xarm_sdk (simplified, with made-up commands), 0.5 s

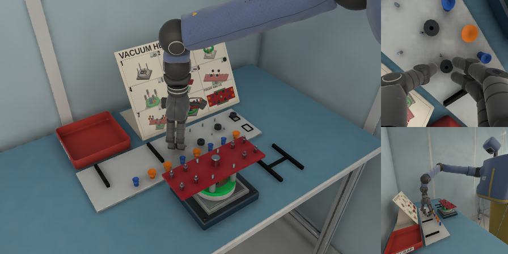R 852 -81 41, -2 1 -100, -81 59 3, 24, tips 0 -24 176, 15 22 178, -15 23 178. Base. Camera 101 261 755, 70 -35 -63, -45 -89 0
arm.set_servo_cartesian([852.0, -80.7, 41.1, 178.5, -0.3, -126.3])
arm.set_gripper_position(135)
arm.move_thumb(0.0, -24.0, 176.4)
arm.move_index(15.2, 22.2, 177.7)
arm.move_middle(-15.2, 22.9, 177.6)
base.move(0.0, 0.0, 0.0)

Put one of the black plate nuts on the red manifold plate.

arm.set_servo_cartesian([852.3, -80.5, 30.5, 178.6, -0.1, -126.3])
arm.set_gripper_position(54)
arm.move_thumb(0.0, -16.1, 176.3)
arm.move_index(15.2, 15.1, 177.8)
arm.move_middle(-15.2, 15.7, 177.6)
